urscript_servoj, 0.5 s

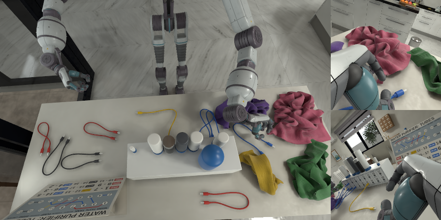R joints -26 65 17 97 -25 46 143, 475 -482 183, 9 90 -43, 99 -1 17, 11, tips 24 36 133, 26 81 135, 9 54 93. L joints 50 28 -45 68 -7 -100 162, 802 451 48, 59 39 -71, 56 -83 2, 11, tips 24 -36 133, 26 -81 135, 9 -54 93. Torso joints 554. Base. Camera 1049 -53 970, -43 -2 -90, 6 100 -5
servoj([-0.4607, 1.1422, 0.2953, 1.6915, -0.4329, 0.8019, 2.5040]) # right
rq_move(231) # right
set_thumb([0.024, 0.036, 0.133]) # right
set_index([0.026, 0.081, 0.135]) # right
set_middle([0.009, 0.054, 0.093]) # right
servoj([0.8789, 0.4947, -0.7932, 1.1898, -0.1296, -1.7397, 2.8192]) # left
rq_move(231) # left
set_thumb([0.024, -0.036, 0.133]) # left
set_index([0.026, -0.081, 0.135]) # left
set_middle([0.009, -0.054, 0.093]) # left
set_torso([0.554])
set_base([0.000, 0.000, 0.0000])

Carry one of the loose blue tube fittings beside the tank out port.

servoj([-0.4570, 1.1429, 0.2916, 1.6890, -0.4325, 0.8025, 2.5039]) # right
set_thumb([0.023, 0.036, 0.133]) # right
set_index([0.026, 0.082, 0.135]) # right
set_middle([0.009, 0.054, 0.092]) # right
servoj([0.8975, 0.4403, -0.7429, 1.0730, -0.1787, -1.6947, 2.8023]) # left
set_thumb([0.024, -0.036, 0.134]) # left
set_base([0.000, 0.000, 0.0001])
